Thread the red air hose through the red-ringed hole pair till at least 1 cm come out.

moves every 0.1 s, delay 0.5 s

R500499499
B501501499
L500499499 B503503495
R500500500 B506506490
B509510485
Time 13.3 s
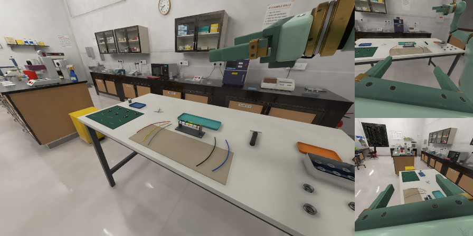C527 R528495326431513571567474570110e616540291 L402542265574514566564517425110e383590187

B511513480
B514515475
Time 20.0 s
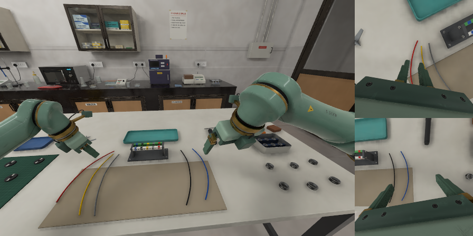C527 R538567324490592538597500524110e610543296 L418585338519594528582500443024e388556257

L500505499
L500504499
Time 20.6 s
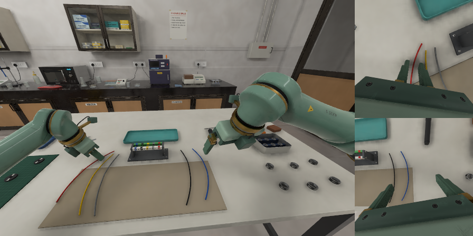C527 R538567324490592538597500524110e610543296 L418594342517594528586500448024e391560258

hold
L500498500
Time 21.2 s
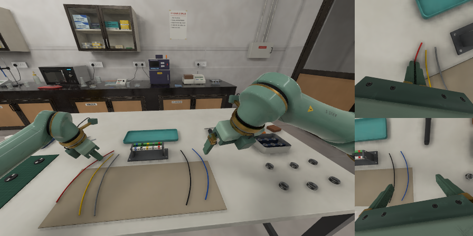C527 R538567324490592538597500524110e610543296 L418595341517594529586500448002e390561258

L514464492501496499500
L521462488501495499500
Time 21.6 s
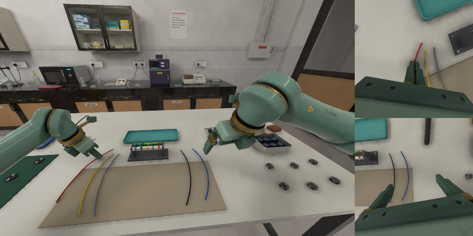C527 R538567324490592538597500524110e610543296 L418592341517594529586500450002e390559258

L539478483501495499500
L542485482501495499500e509490509
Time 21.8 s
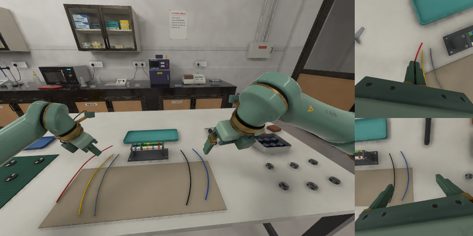C527 R538567324490592538597500524110e610543296 L420585340516594531588500452002e389557258

L545491482501494499500e511492510
L546497483501494499500e513493512
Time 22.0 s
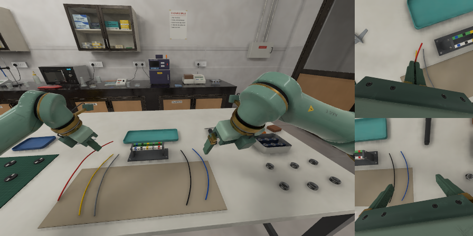C527 R538567324490592538597500524110e610543296 L424577338516593532590500455002e389553259

L546503485501495499500e515494513
L545507486502495499500e517495513
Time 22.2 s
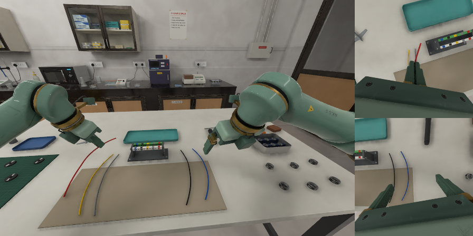C527 R538567324490592538597500524110e610543296 L432570334514593535592501460002e390551260

L544512488502495499500e519497514
L543517490501495498500e521496514
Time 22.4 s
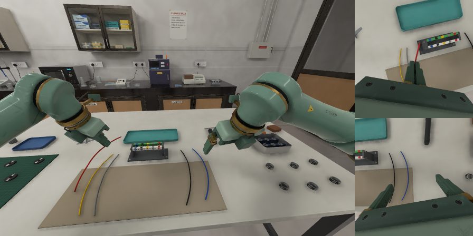C527 R538567324490592538597500524110e610543296 L441567330513592536593501464002e392548261

L537520495501496498500e520495512
L530520499501496499500e518499510
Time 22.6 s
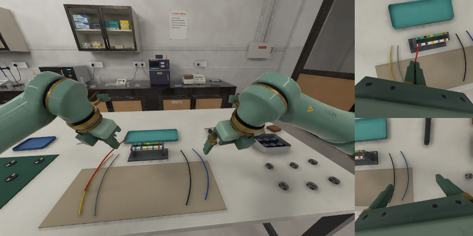C527 R538567324490592538597500524110e610543296 L451566327511592537595501468002e395547264

L523520502501496499500e516502509
L517517505501497499500e512501506
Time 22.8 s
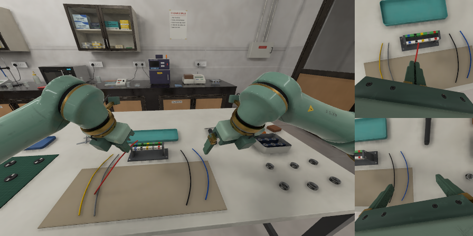C528 R538567324490592538597500524110e610543296 L461568324510591539596501472002e399545267

L510512506
L505507506501499500500
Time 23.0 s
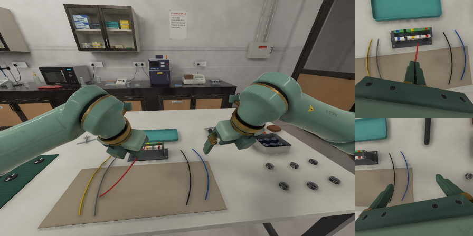C527 R538567324490592538597500524110e610543296 L470572322509591540597501477002e403544270

L503504504
hold
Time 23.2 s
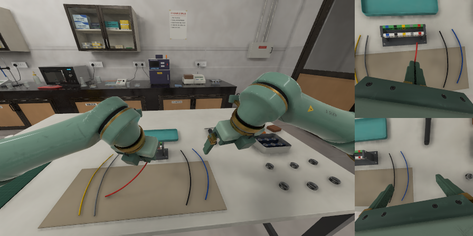C527 R538567324490592538597500524110e610543296 L477577322508591541598500480002e408544273

hold
hold
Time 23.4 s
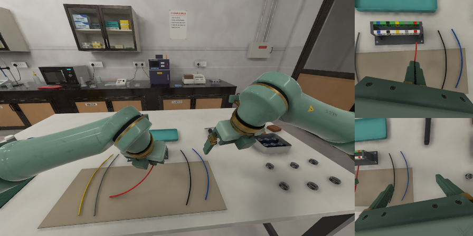C528 R538567324490592538597500524110e610543296 L481581323508590542598500482002e411544274

L498501503502497500500
L497502507504495499500e499497500
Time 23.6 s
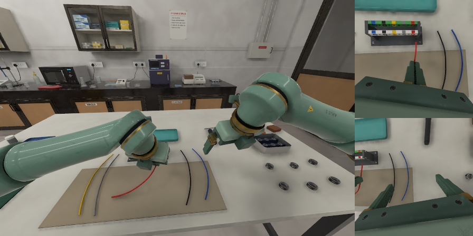C527 R538567324490592538597500524110e610543296 L482583324507590542599500483002e412545275

L497502507504495499500e499494500
L498500505502497500500e500495500
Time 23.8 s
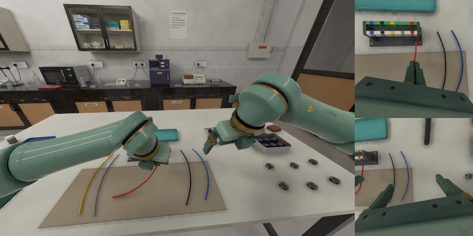C527 R538567324490592538597500524110e610543296 L483583325507590543599500483002e413545275

L499500502501498500500e500497500
Le500499500
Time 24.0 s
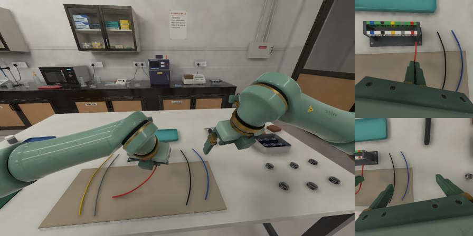C527 R538567324490592538597500524110e610543296 L483583325507590543599500484002e413545275

hold
hold
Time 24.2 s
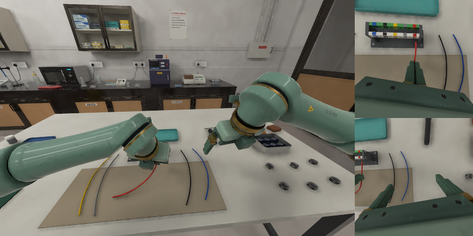C527 R538567324490592538597500524110e610543296 L482584327506588546599500488002e412545275

L500499501500501500500
L499498502
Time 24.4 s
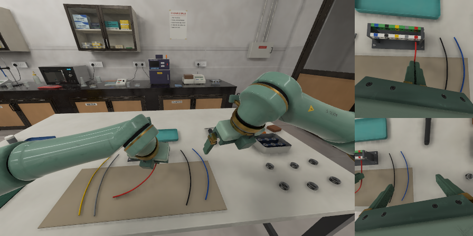C527 R538567324490592538597500524110e610543296 L481584328505588547600500490002e412544275

L499498502500501500500
L500499502
L500500503
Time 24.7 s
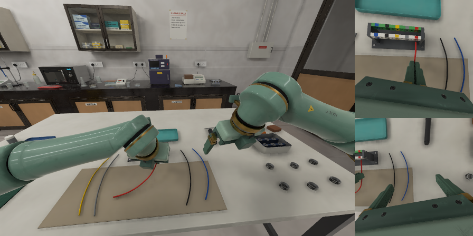C527 R538567324490592538597500524110e610543296 L481584328504588548600500491002e412543275

L500500504
L500499506
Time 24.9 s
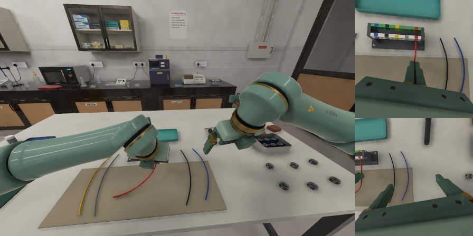C527 R538567324490592538597500524110e610543296 L481584328505588548600500490002e412543275

L499499507
L499499507
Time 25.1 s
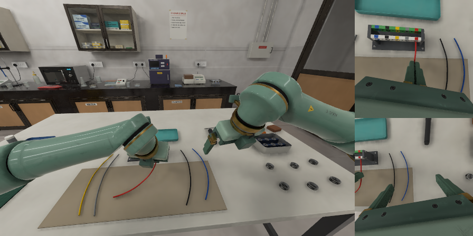C527 R538567324490592538597500524110e610543296 L481584329505588547599500489002e412543275

L499499507
L500499506
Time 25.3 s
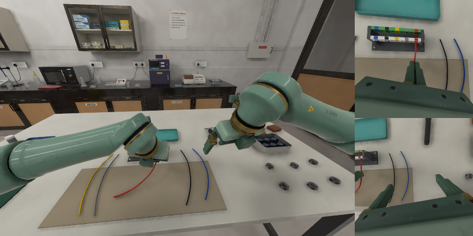C527 R538567324490592538597500524110e610543296 L481584329505588547599500489002e412544275

L500499506
L500499505
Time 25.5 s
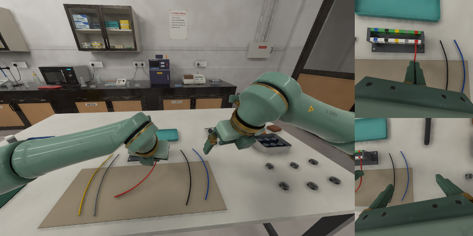C527 R538567324490592538597500524110e610543296 L481584331505588547599500489002e413544275

L500499504500499500500
L501499505500497500500
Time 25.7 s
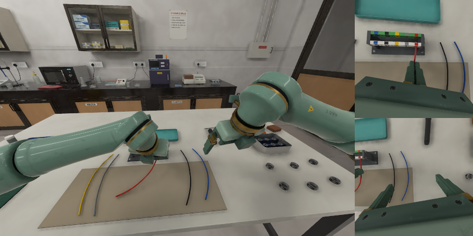C527 R538567324490592538597500524110e610543296 L481584333505588547599500489002e413544276

L501499507500496500500
L500499507499496500500
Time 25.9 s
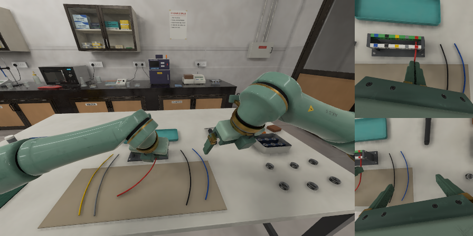C527 R538567324490592538597500524110e610543296 L481584334505588547599500489002e414544276

L501498507498496500500
L501498507498496500500
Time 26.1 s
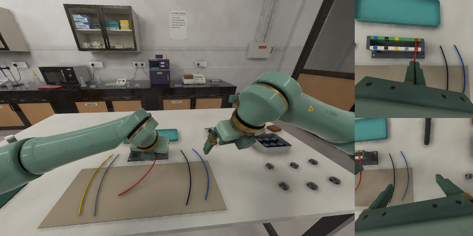C527 R538567324490592538597500524110e610543296 L481584335505588547599500489002e414544276

L500499505499497500500
hold
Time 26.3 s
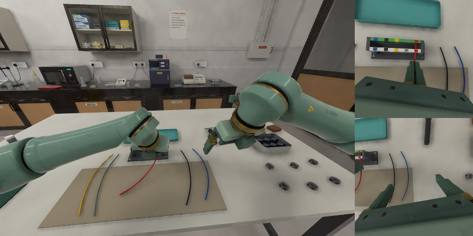C527 R538567324490592538597500524110e610543296 L481584337504588547600500491002e416544276

L499499501
L500499500
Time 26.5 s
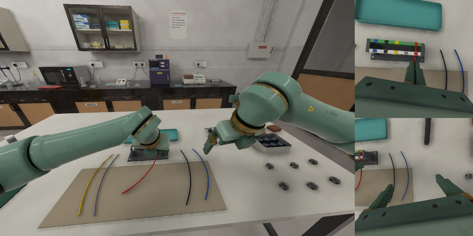C527 R538567324490592538597500524110e610543296 L481584338503588547600500494002e417543277

hold
L500499499500500500528
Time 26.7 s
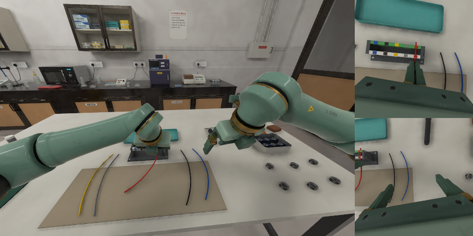C527 R538567324490592538597500524110e610543296 L481583340501589545600500497002e419543278

hold
hold
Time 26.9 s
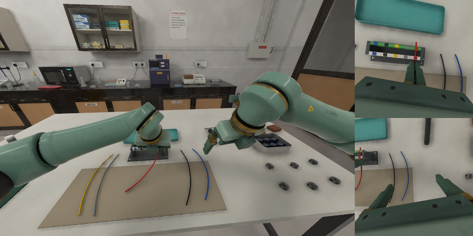C527 R538567324490592538597500524110e610543296 L481584341501589545600500499002e420543278

hold
L500498499
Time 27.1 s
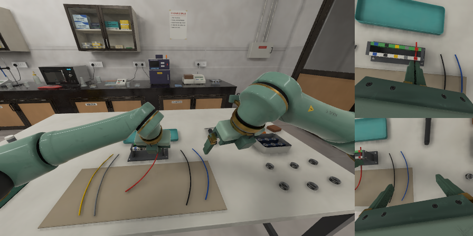C527 R538567324490592538597500524110e610543296 L481583341501589545600500499002e420543278

L500493496499500501500
L500486492498500501500
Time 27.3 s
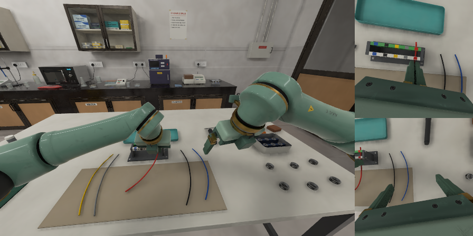C527 R538567324490592538597500524110e610543296 L481583341501589545600500499014e420542278

L501477487497500500500
L501471483496500500500
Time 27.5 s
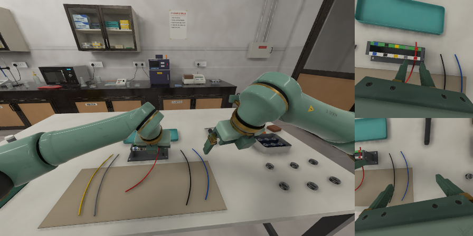C527 R538567324490592538597500524110e610543296 L481583341501589545600500499030e420542278

L501469482496500500500
L502469482496500500500
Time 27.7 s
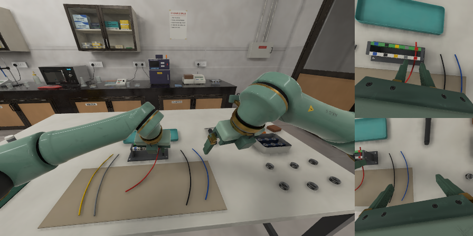C527 R538567324490592538597500524110e610543296 L481583341501589545600500499030e420542278

L502475486496500500500
L501483490497500500500
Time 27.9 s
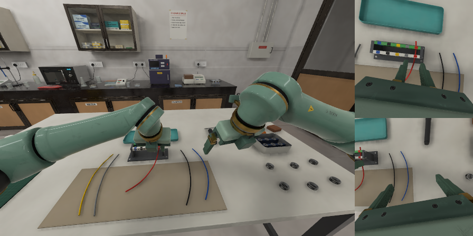C527 R538567324490592538597500524110e610543296 L481579338500590543600500499030e420540278

L501491494
hold
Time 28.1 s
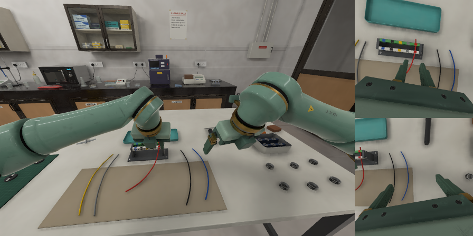C527 R538567324490592538597500524110e610543296 L481572335500591541600500499030e419535277

hold
L500499500
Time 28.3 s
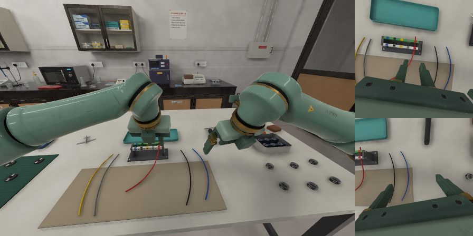C527 R538567324490592538597500524110e610543296 L482566331501592538600500498030e419530277

hold
hold
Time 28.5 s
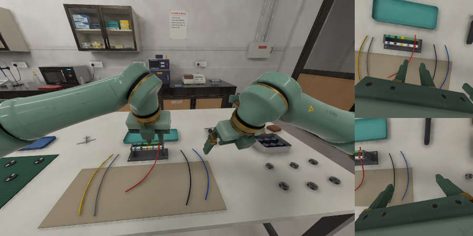C527 R538567324490592538597500524110e610543296 L482563329501593536600500499030e419528276

hold
hold
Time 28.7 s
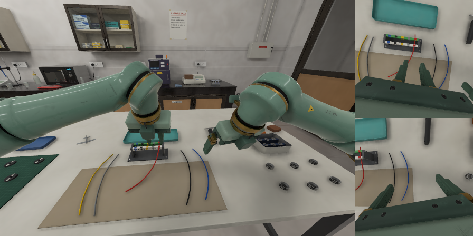C527 R538567324490592538597500524110e610543296 L482563329501593536600500498030e420527276

hold
hold
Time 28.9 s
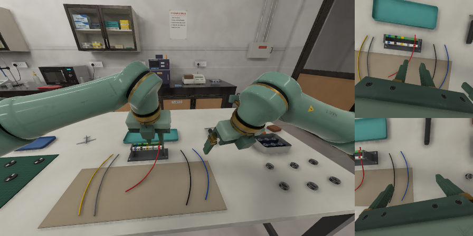C527 R538567324490592538597500524110e610543296 L482563329501593536600500498030e420527276

hold
hold
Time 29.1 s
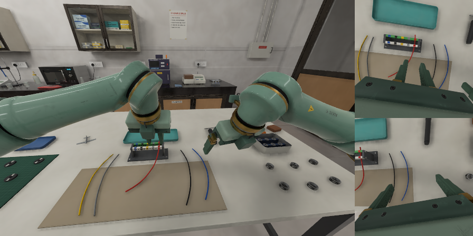C527 R538567324490592538597500524110e610543296 L482563329501593536600500498030e420527276

hold
hold
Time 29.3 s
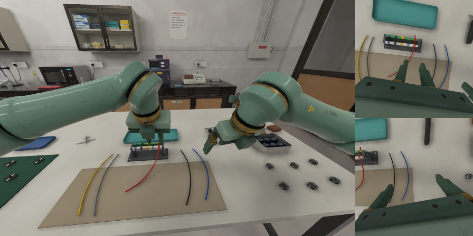C527 R538567324490592538597500524110e610543296 L482563329501593536600500498030e420527276

done
